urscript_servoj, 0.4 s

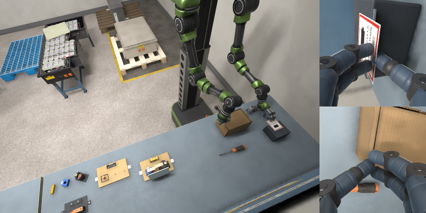R joints -6 21 90 -21 -107 -103, 581 -156 187, -8 33 -94, -21 92 34, 0, tips 0 -6 145, 12 4 146, -12 3 146. L joints 2 6 77 3 -52 -6, 678 229 79, 94 -4 -34, -34 1 -94, 0, tips 0 8 145, 12 -6 147, -12 -6 146. Torso joints 783. Base. Camera 957 -722 1196, -56 17 -82, 38 92 -7
servoj([-0.1110, 0.3661, 1.5624, -0.3688, -1.8654, -1.8025]) # right
rq_move(255) # right
set_thumb([0.000, -0.006, 0.145]) # right
set_index([0.012, 0.004, 0.146]) # right
set_middle([-0.012, 0.003, 0.146]) # right
servoj([0.0391, 0.1005, 1.3362, 0.0506, -0.9104, -0.1008]) # left
rq_move(255) # left
set_thumb([0.000, 0.008, 0.145]) # left
set_index([0.012, -0.006, 0.147]) # left
set_middle([-0.012, -0.006, 0.146]) # left
set_torso([0.783])
set_base([0.000, 0.000, 0.0000])

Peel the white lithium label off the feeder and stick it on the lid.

servoj([-0.1112, 0.3636, 1.5679, -0.3692, -1.8675, -1.8031]) # right
set_thumb([0.000, -0.004, 0.144]) # right
set_index([0.012, 0.002, 0.145]) # right
set_middle([-0.012, 0.002, 0.146]) # right
servoj([0.0407, 0.0474, 1.4322, 0.0487, -0.9541, -0.0999]) # left
set_thumb([0.000, 0.002, 0.142]) # left
set_index([0.012, 0.002, 0.144]) # left
set_middle([-0.012, -0.002, 0.144]) # left
